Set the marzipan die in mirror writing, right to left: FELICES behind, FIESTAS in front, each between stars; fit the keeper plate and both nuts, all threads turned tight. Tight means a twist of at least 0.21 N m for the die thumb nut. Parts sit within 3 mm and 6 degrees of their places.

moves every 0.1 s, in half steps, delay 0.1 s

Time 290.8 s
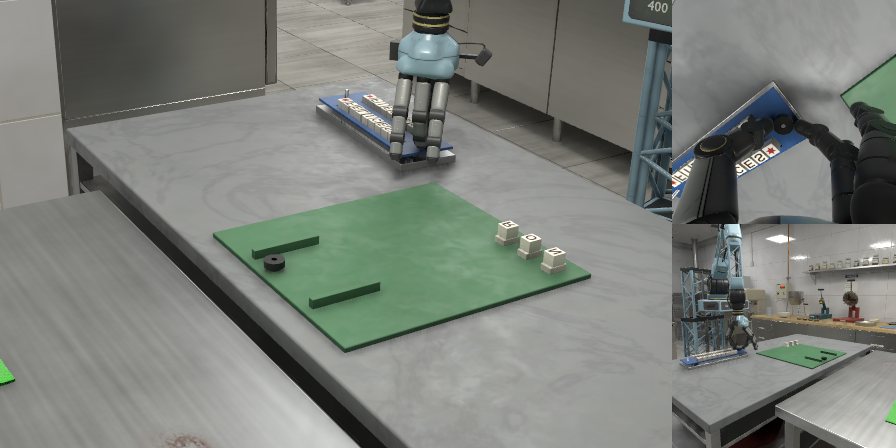C525 R539658692500600500497500400027t500473675i530595676m500524677r470595677e578480699

R500500500500394500500t500501499
R500502498500396502500
R500500500500396502500
R500500500500396500500
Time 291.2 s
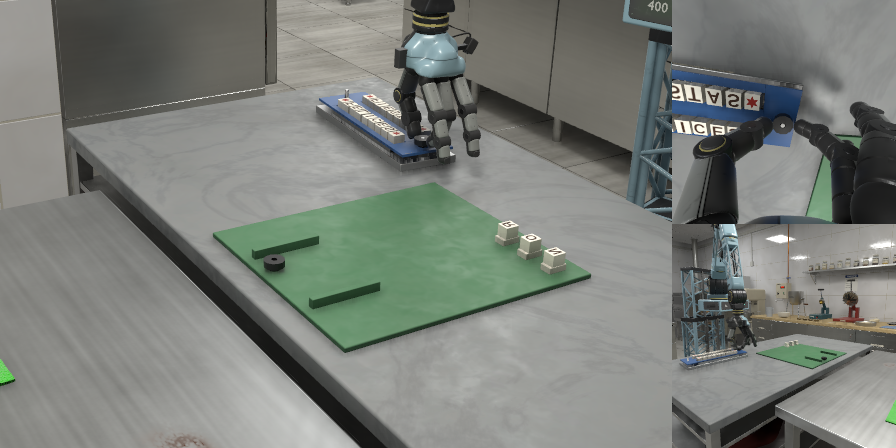C525 R539658692499600500570500428028t500473675i530595676m500524677r470595677e576481707

R500500498500396500500t500502500
R500502500500394502500t500502500
R502506500500394502500e490510541
R502510500500404500500
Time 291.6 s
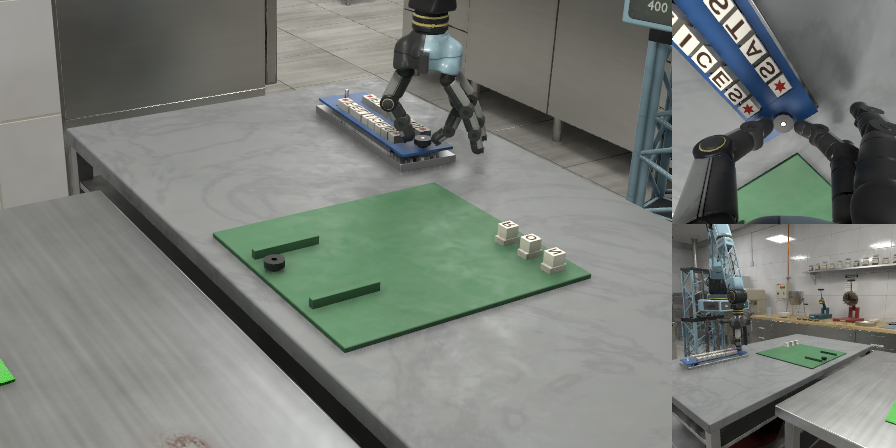C525 R539659692499600500600501501027t500474675i530595676m500524677r470595677e574482716

R500508500500440500500
hold
hold
R500500498500502500500
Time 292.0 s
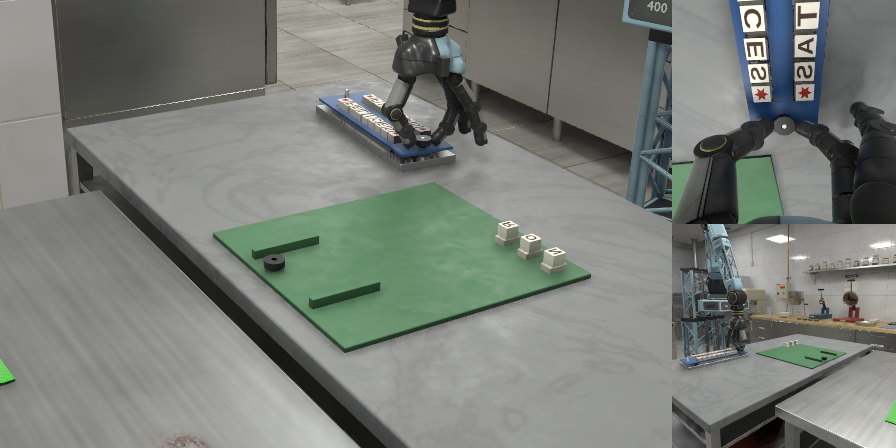C525 R539660692499600500593501537027t500474675i530595676m500524677r470595677e573483720

R500500500t500498501i500530481m500501501r500530480
Rm500498501
Rt500507498i500521486m500489497r500522485
Rt500518494i500501499m500474490r500501500
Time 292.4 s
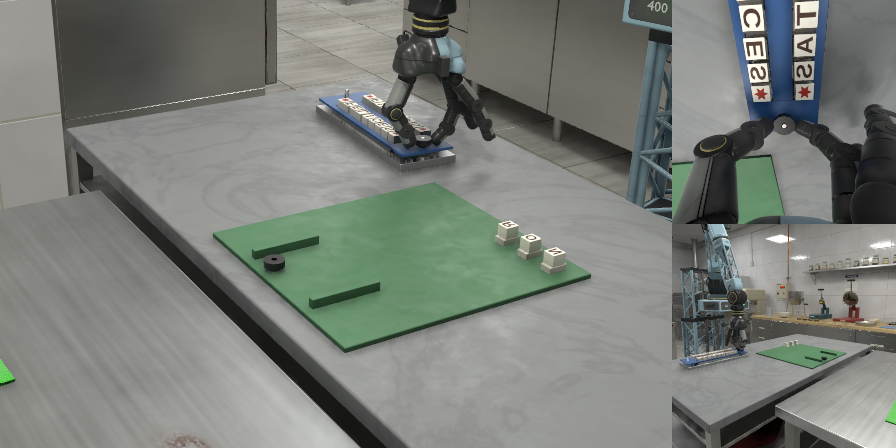C525 R539660692500600500593501537027t500473675i530620661m500524678r470619661e573483720

R500500500500508500500t500524491i500494505m500466484r500493506
R500500500500546500500t500521492i500492506m500469485r500492506
R500500500500586500500t500517494i500492506m500475489r500492506
R500500500500606498500t500515495i500492506m500478491r500492505
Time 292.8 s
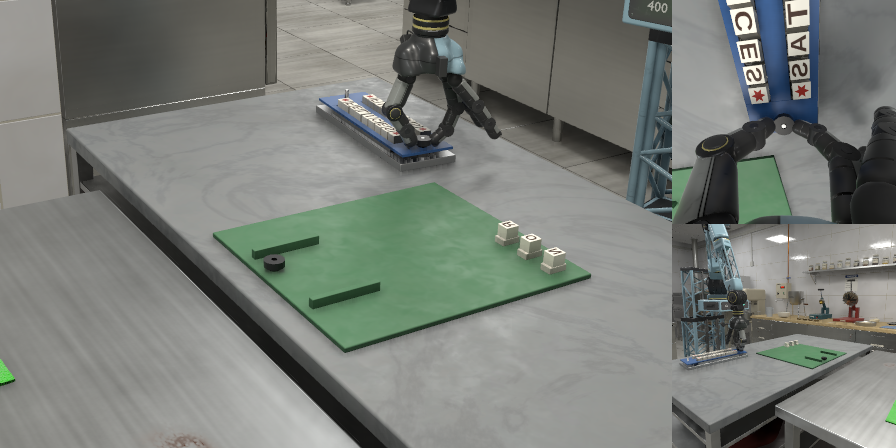C525 R539660692499600500599501514021t500476675i530615665m500521677r470614665e574483715

R502500500499610498500t500514495i500492505m500479492r500492505
R502500500500610500500i500492505r500492505e509494449
R504502501500610498500i500495503r500492505
R504502501500610498500i500495503r500492505
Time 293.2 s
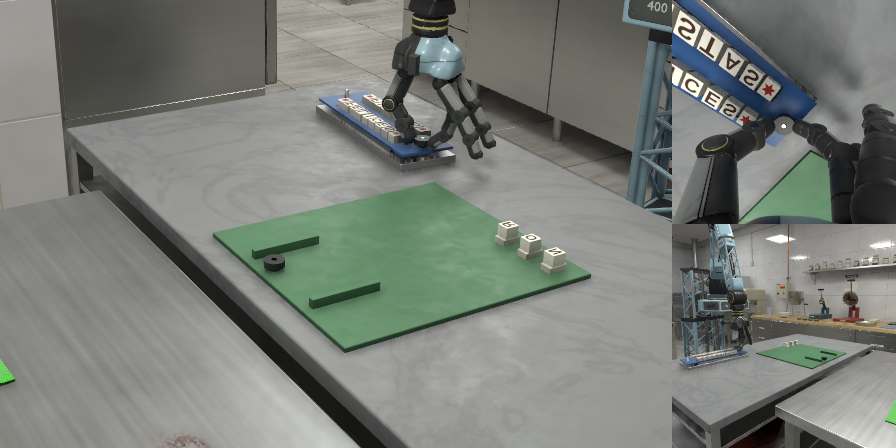C525 R539660692499600500578501437022t500476675i530606671m500521677r470605671e576481706

R504502501499610498500e509500455
R504502499499610498500m500480492
R504502499500610498500t500513496i500498501
R504502501500610498500m500481493
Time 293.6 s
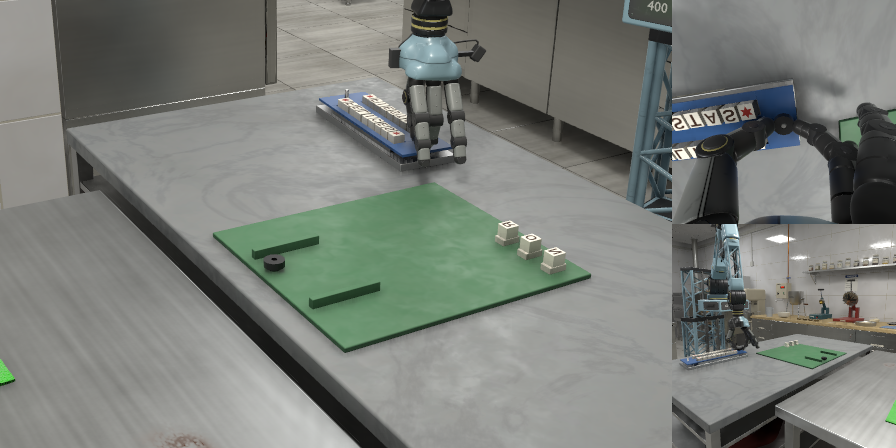C525 R538660692499600500506500400022t500476675i530602674m500521677r470599675e578481696

R504502499498610500500i500498501
R504502499498610500500
R504502499498610500500
R504502499499608498500t500511497i500499500m500482493
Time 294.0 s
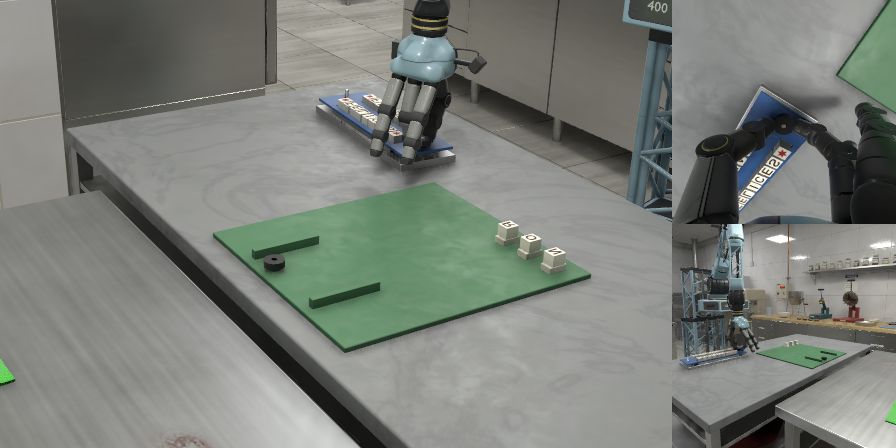C525 R538660693499600500430499429022t500476675i530600674m500521678r470598675e580482688

R504502499498608500500m500483493
R502502499500610500500t500510497i500498500m500484494e512512443
R502504499500602500500t500508498i500497501m500487495
R500504498500564500500t500507498i500496502
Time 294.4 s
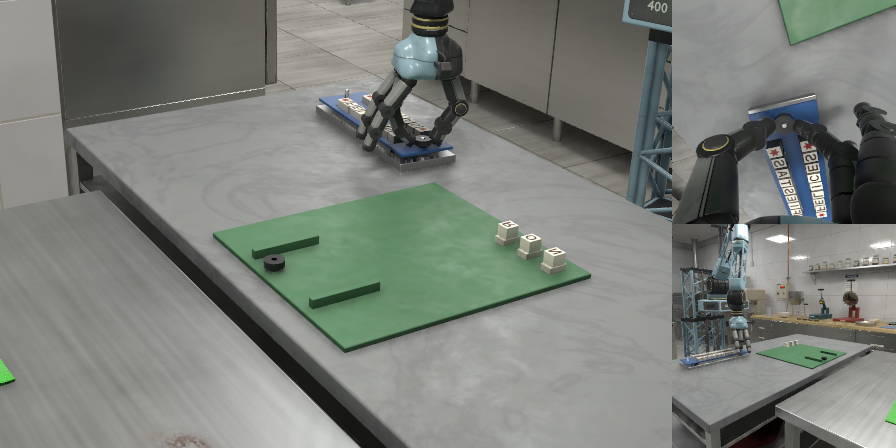C525 R539660693500600500400500502022t500476675i530598675m500522678r470598675e582484677

hold
hold
hold
R500502498500486502500t500504499m500493498
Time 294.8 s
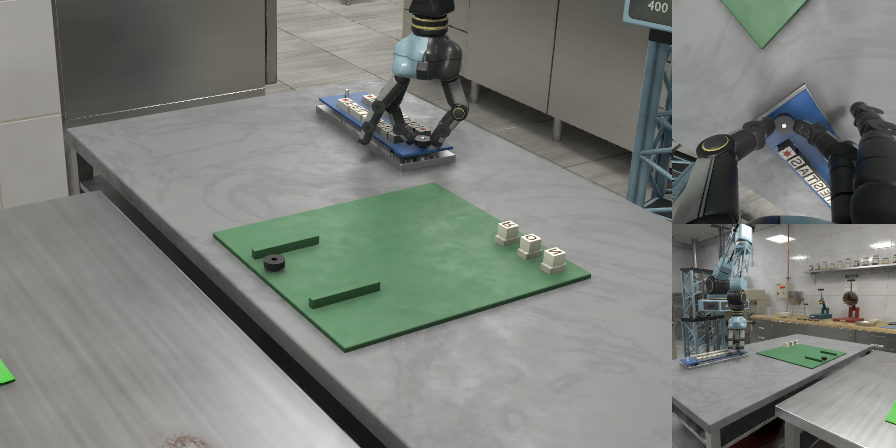C525 R539660693500600500402500521023t500476675i530595676m500522678r470598675e582485675

R500500498500466502500t500499500i500501500m500499500
R500496498500432500500m500501500
R500492498500400500500t500499500
R500492498500386500500t500499500m500500499e494486548
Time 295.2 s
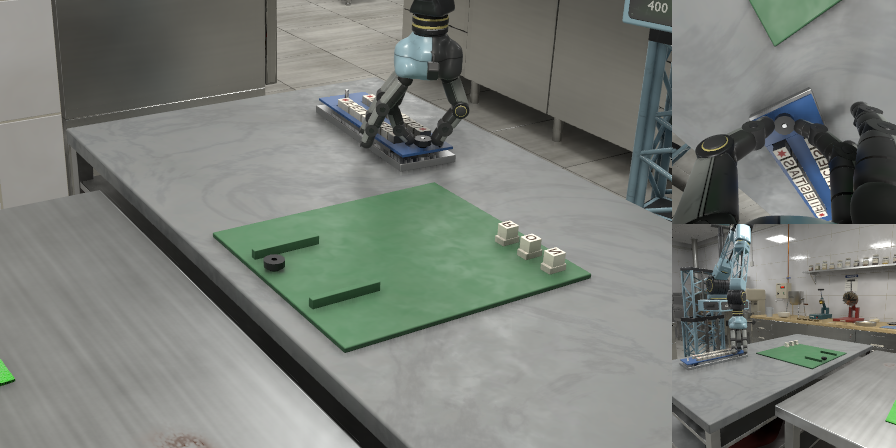C525 R539659693500600500401500485026t500474676i530596676m500524678r470598675e581482682

R500496500500384502500t500499500m500500499e492490548
R500500498500384502500t500498500m500500499
R500500498500384500500t500499500m500501500
R500500500500386500500i500503498r500503498
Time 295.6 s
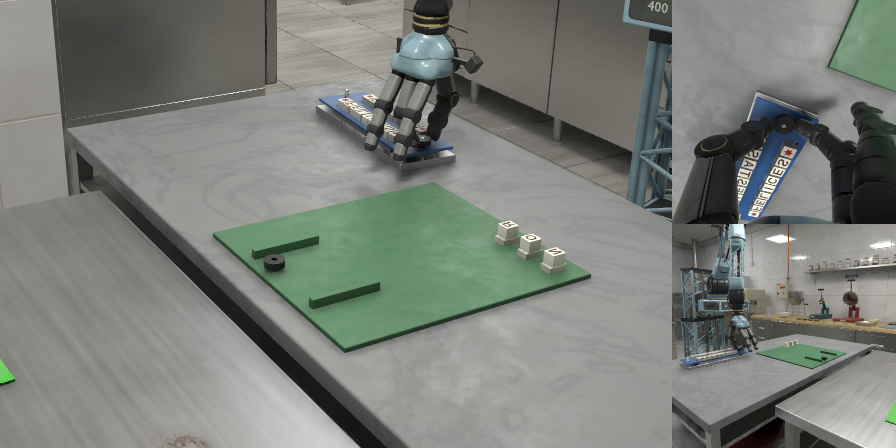C525 R539659692499600500449499414028t500473676i530596676m500525677r470598675e579481692

R500500498500386500500
R500500498500386502500
R500500500500386502500i500511494m500501500r500510494
R500500500500386500500
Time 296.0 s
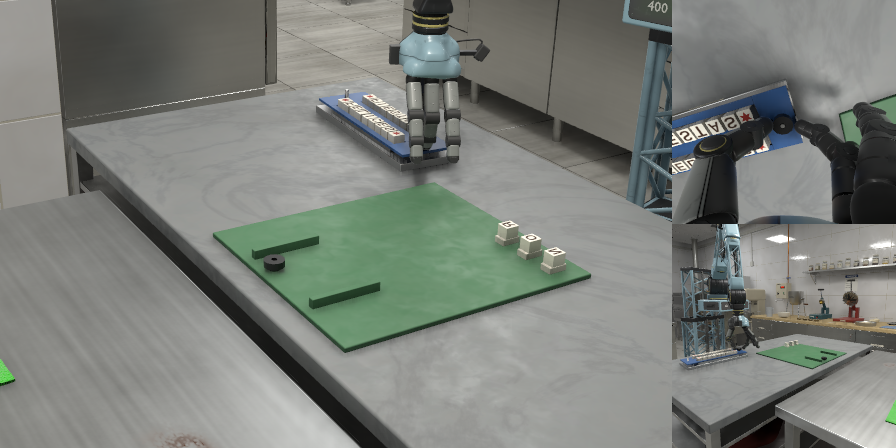C525 R539659692499600500533500405029t500473676i530599675m500525678r470601673e577480702

R500500498502386500500t500500499
R500500498500386502500t500500499e493502537
R500502498500386502500t500499500
R500506500500384500500t500501500
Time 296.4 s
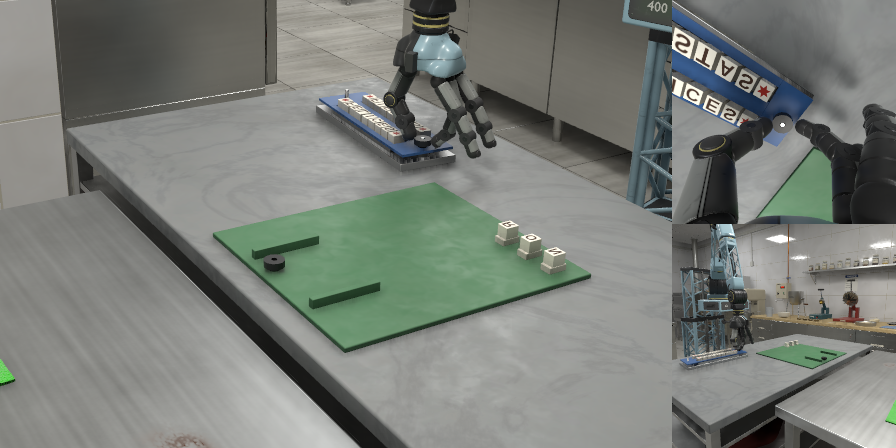C525 R539659692499600500593500464031t500472675i530608670m500526678r470610669e575481711

R500510500500392500500t500500501i500502498r500502499
R500508502500434500500i500509493r500508494
Ri500511492r500510493
hold
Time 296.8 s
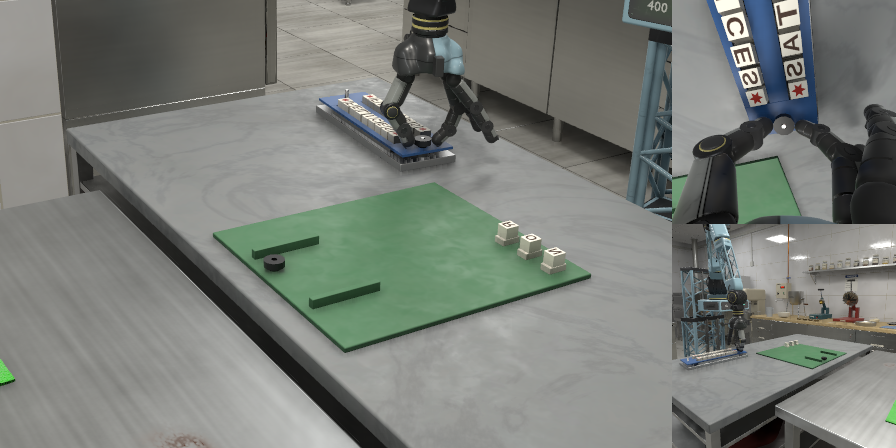C525 R539660693500600500596500527030t500473675i530613666m500526677r470614666e573483718

Rt500499501
Rt500500501i500507495m500500501r500505495
R500502498500502500500t500504501m500496501
hold
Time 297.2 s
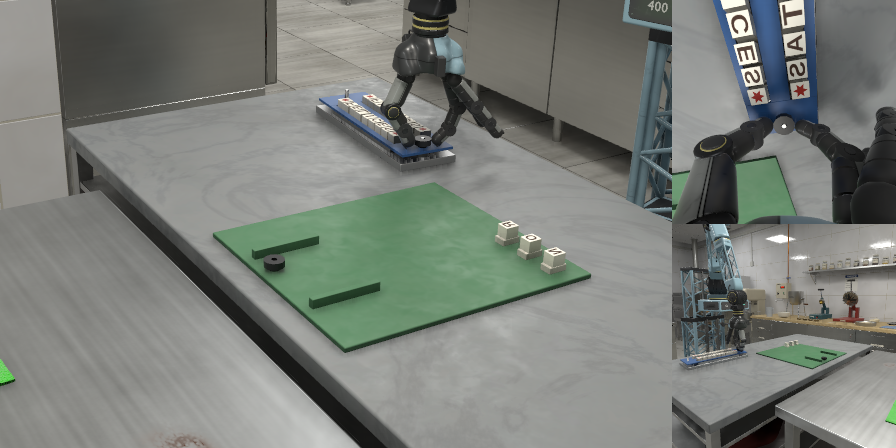C525 R539660692499600500596501526029t500473676i530621660m500526678r470621660e574483717

Rt500499500m500495500
R502502500498510500500t500505498i500500501m500493498r500504496
R502502500498550500500t500515494i500494505m500479492r500501499
R500502500500592498500t500523491i500493506m500469486r500498502
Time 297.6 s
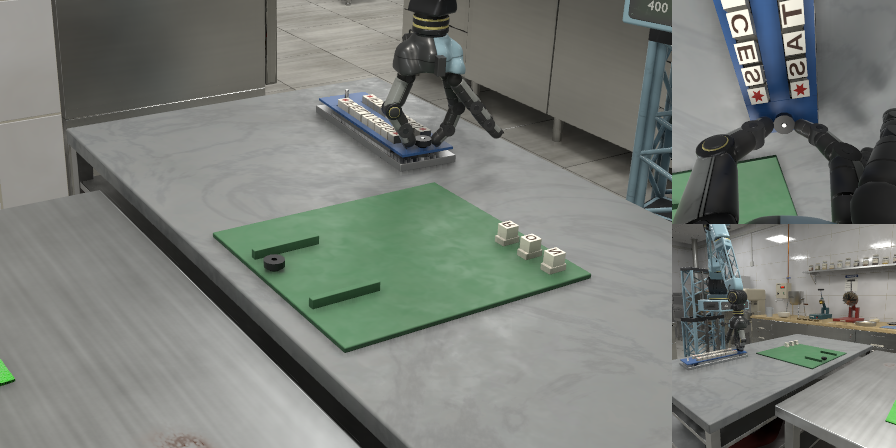C525 R539660692499600499598501520025t500474676i530625657m500523678r470619662e574483716

R500502500500610498500t500523491i500490508m500469486r500495504
R502502500500614498500i500494505r500494505
R504502501500614498500i500496503m500471487r500493505
R504502501500614498500i500497502
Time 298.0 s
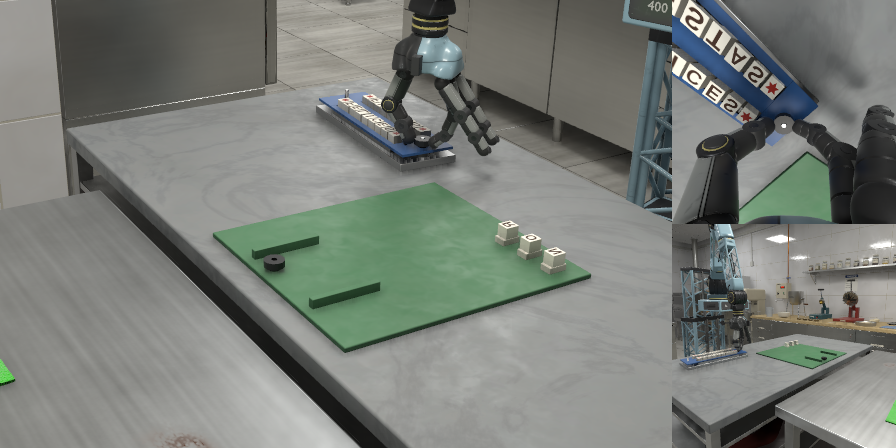C525 R539660692499600500582500443022t500476675i530611668m500521677r470614666e576482706

R504502501498614500500t500521492m500472487r500497502e509500455
R504502501498610500500
R504502501499592498500i500498501r500501499
R504502501499574498500i500498501
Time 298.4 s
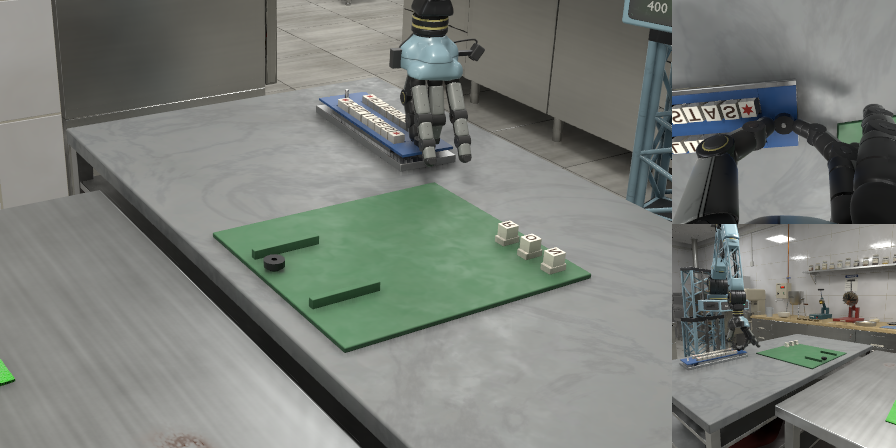C525 R538660692499600500515500401022t500476675i530608670m500521677r470606671e577481698

R504502499499566498500i500497502
R504502499500566500500t500519493i500496502m500472488
R502502500500566500500
R502502500498566500500
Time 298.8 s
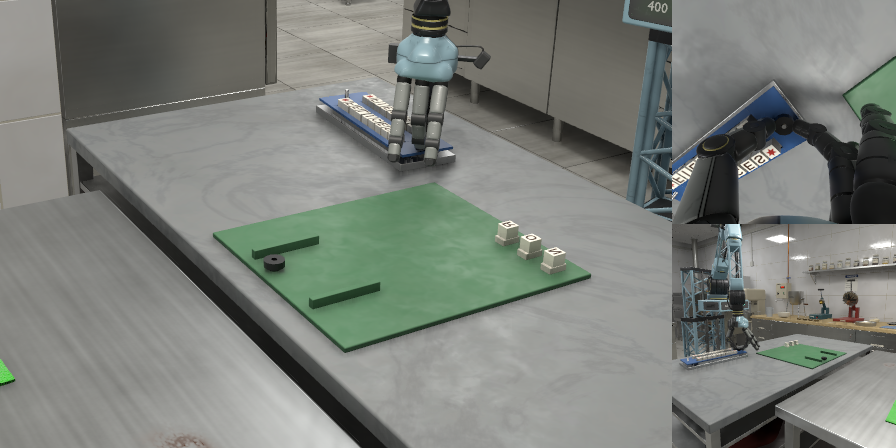C525 R539660693499600500466500406021t500477675i530604672m500521678r470603673e579482692

R502502500498566500500i500497501m500473488
R502502500498566500500i500496502
R502502500500566500500
R501502502500562500500t500518493i500495502m500473488
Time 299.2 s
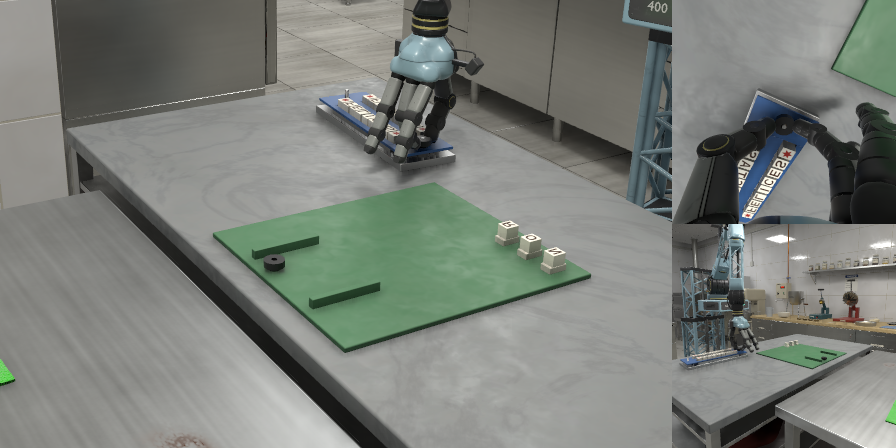C525 R539660693500600500427499432022t500477675i530600674m500522678r470603673e580482688

R500502500500540500500m500471487
R503502495500516500500t500519492m500470486
Rt500519493i500498501
R503502495
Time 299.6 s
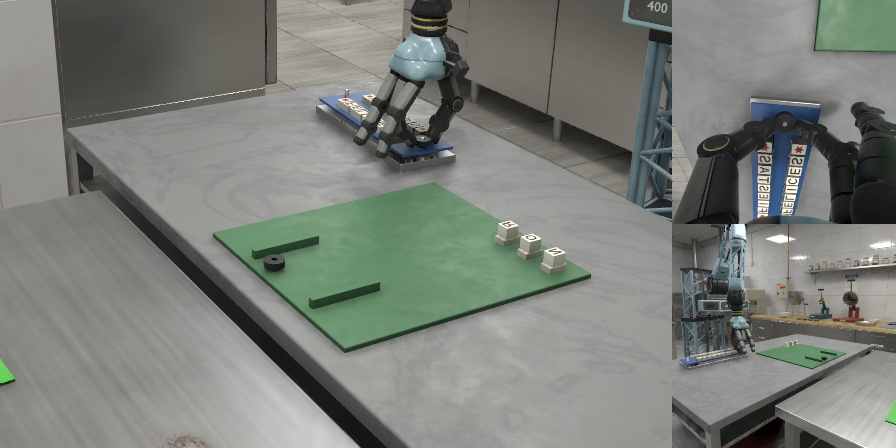C525 R538660694499600500413499451021t500477675i530596676m500522677r470603673e580482686

R503502495498504500500t500520492m500469486
R503502495498520500500
R504502493500534500500e504504476
R504502493500528500500e504504476
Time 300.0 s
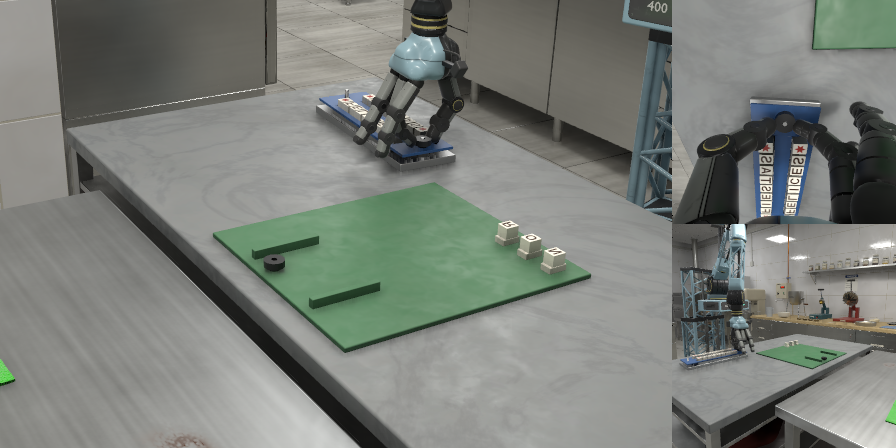C525 R538660694499600500409499459021t500477675i530595677m500522677r470603673e580483684

hold
hold
Rt500514495m500477491r500504498
R502500490t500505499m500492498r500501499
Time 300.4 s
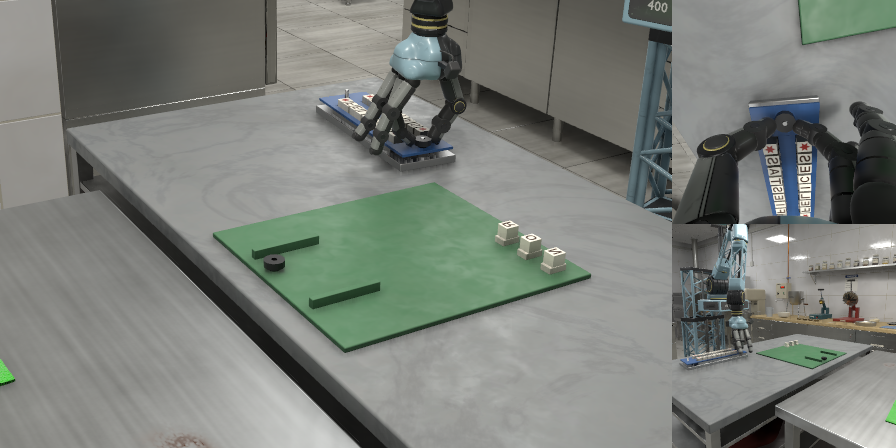C525 R539660694499600500406499467021t500477675i530594677m500522677r470603673e580483683

Rt500499500m500500501r500499500
Rm500501500r500499501
Rt500500499
R500500498t500500499m500500499
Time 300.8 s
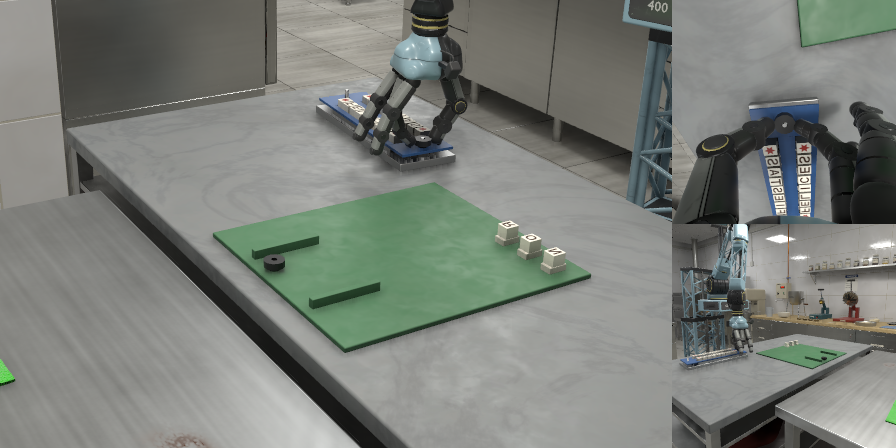C525 R539659693499600500405499467025t500475675i530594677m500524678r470603673e581483682

R500496500t500499500i500504498r500502499
R500492500m500500499
R500482500
R499468496
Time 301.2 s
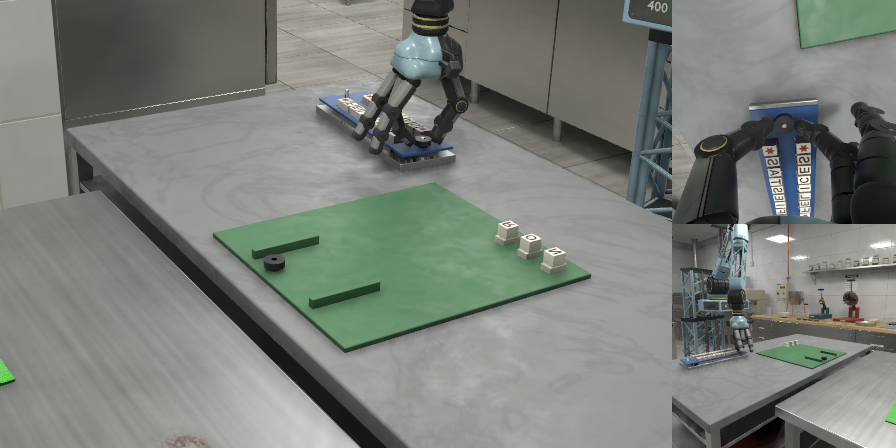C525 R539658693499600500405499468027t500474675i530597675m500524677r470606672e582481682

R487446472i500508496r500505496
R472434441t500499500i500516491m500501501r500512491
R455456410i500519488r500510492
R443486393500498498500i500516489r500510493
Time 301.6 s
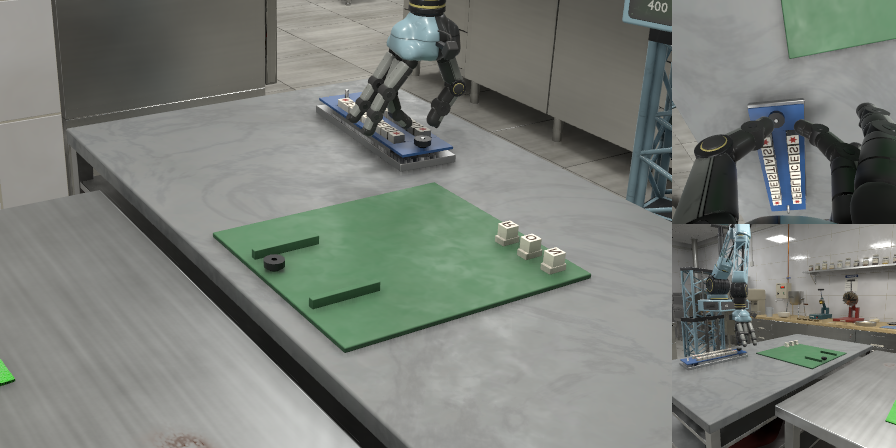C525 R535647684499600499405499468027t500474675i530608669m500525677r470609670e591477674

R438504385i500512491r500514489
R439504383500498500500i500508494
R441502384i500504496e501546430
R440502386t500499501i500502498r500504496e500548434
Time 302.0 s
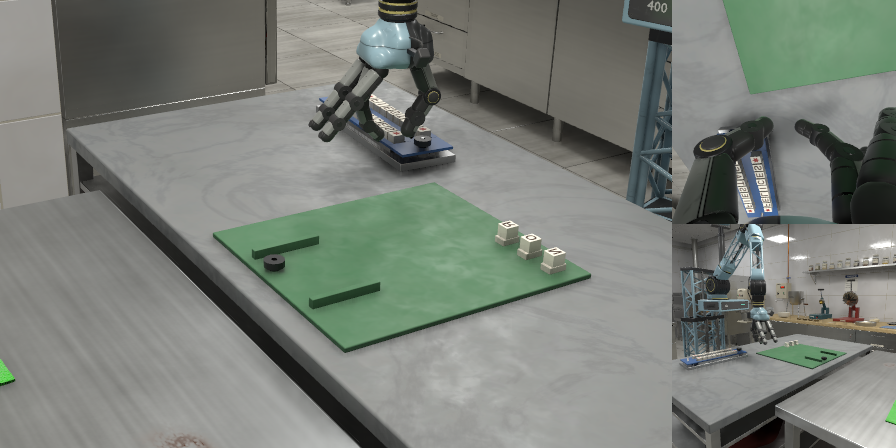C525 R521647660500600500406500467028t500473675i530623659m500525678r470622660e591487658

R440504386e496550441
R440504386500498502500e493554447
R440504386r500504496e490558450
R441504384498498501500r500503497e487562453
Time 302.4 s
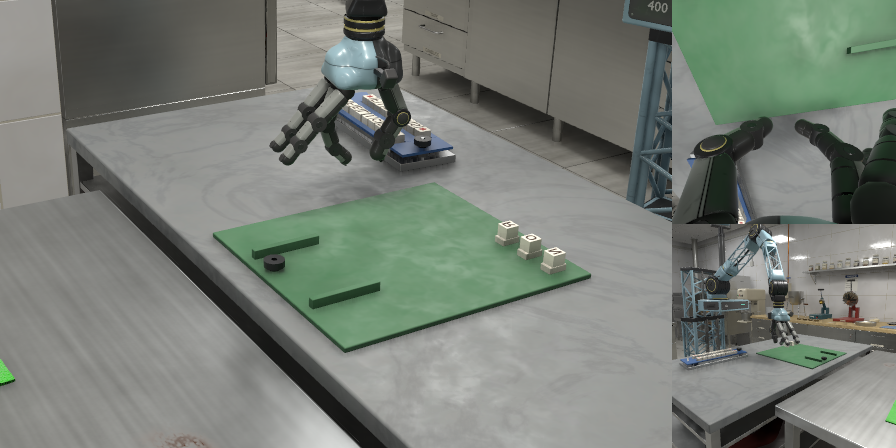C525 R508647636500600501406500466030t500472676i530624657m500525678r470621661e590499645

R440502386
R440502386
R440502386r500503497
R440504388498498501500
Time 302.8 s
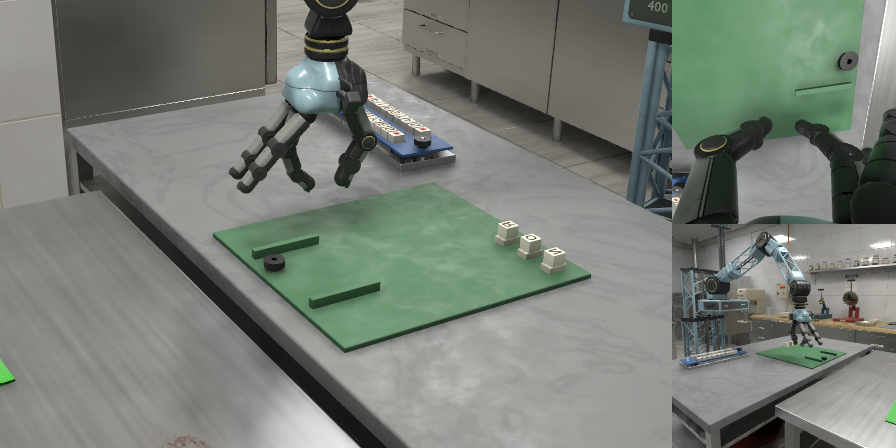C525 R495648611500600500406500465030t500472676i530625657m500525678r470620661e585515636

R445510399r500503497
R452516413r500503497
R468528440r500503497
R481536468r500507494
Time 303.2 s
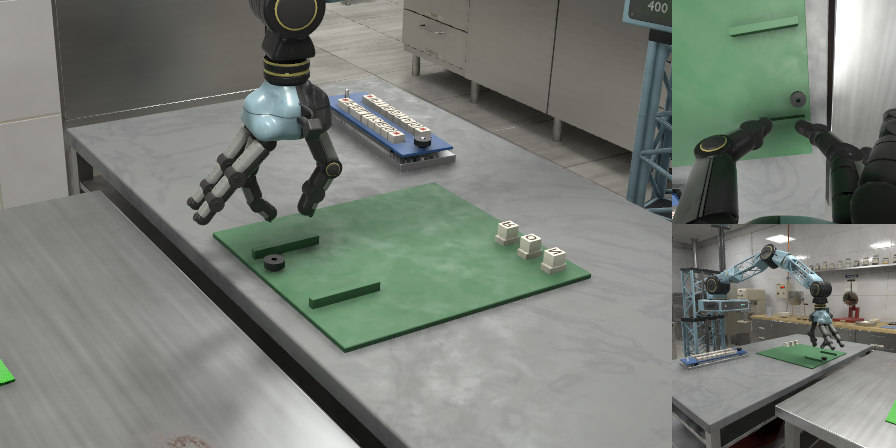C525 R484650590500600501407500464030t500472676i530625657m500525678r470618663e579534632

R493530488
R497518497r500507494
hold
R500502502
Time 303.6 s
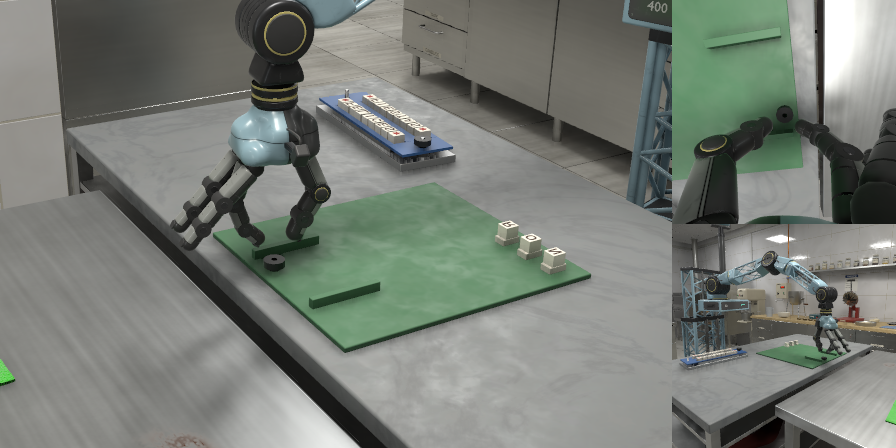C525 R482656587500600500407500464030t500472676i530625657m500525678r470624658e577538632

hold
hold
hold
hold
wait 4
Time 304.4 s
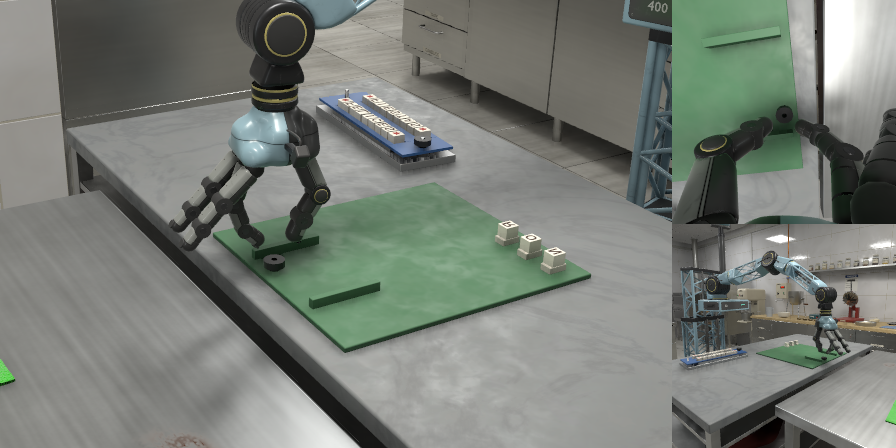C525 R482656587500600499407499464030t500472676i530625657m500525678r470625657e577538632

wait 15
R500504500
R500518500t500497500m500504500
R498532501t500495500m500505500e498526493
R498538501502500499500
R498536500
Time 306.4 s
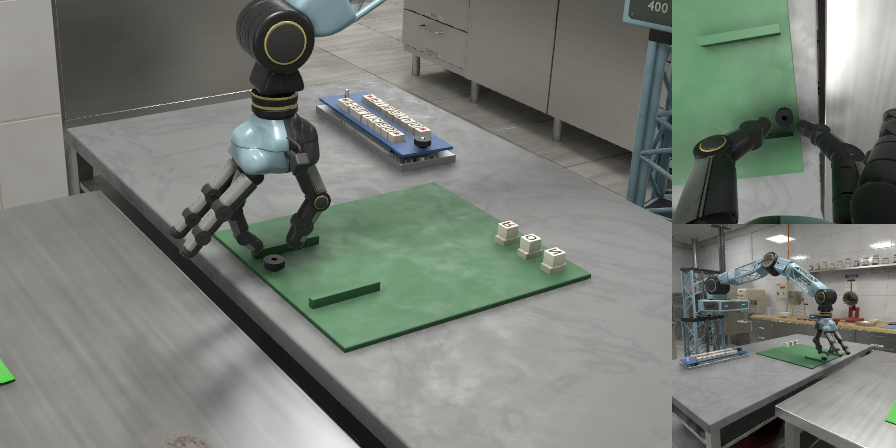C525 R482661588500600500407500464036t500470676i530625657m500529678r470625657e577543631

R500526498
R500514500
hold
hold
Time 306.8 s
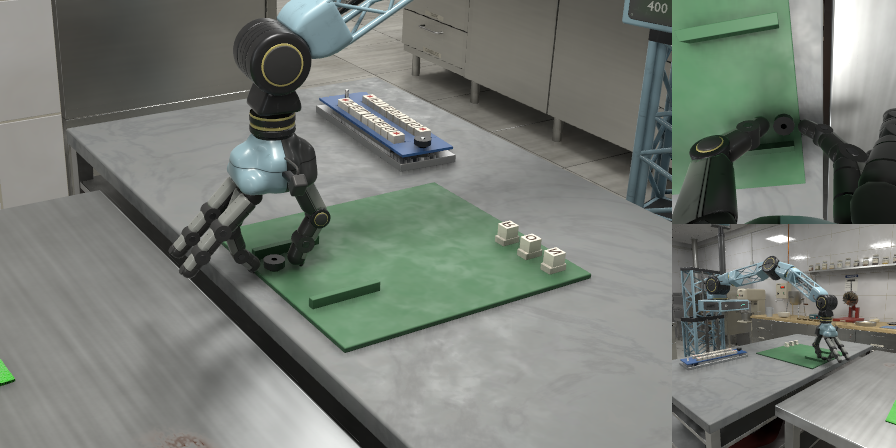C525 R482665587500600501407501464039t500468676i530625657m500530678r470625657e576546631

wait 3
Rt500504500m500496500
Rt500506500m500495500
Rm500495500
Rt500506500m500495500
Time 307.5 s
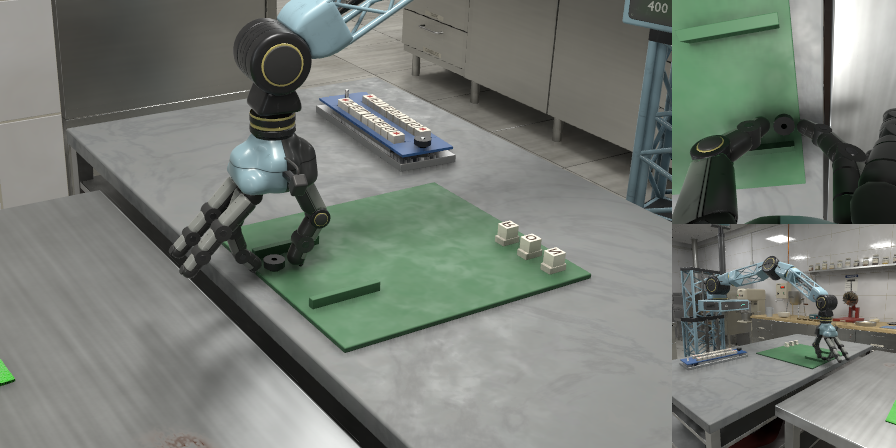C525 R482665587500600501407501464033t500471676i530625657m500527678r470625657e576546631

Rt500502500m500499500
Rt500505498i500498502m500492497r500499501
Ri500496504r500497502
Ri500495504r500497503
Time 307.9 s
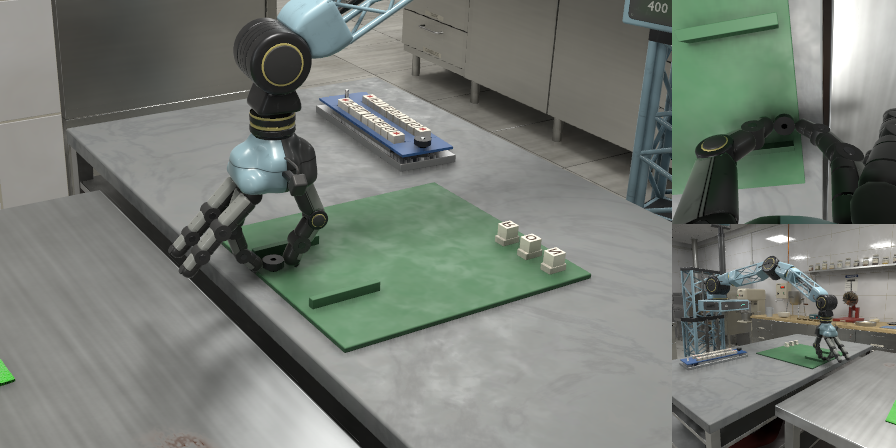C525 R482665587500600501407500464026t500475675i530624658m500524677r470624657e576546631

Rt500505499i500497502m500493499r500497502
Ri500498501m500492498r500494504
Rt500506499i500502499m500491498r500495504
Rt500507498i500503498m500490497r500494504
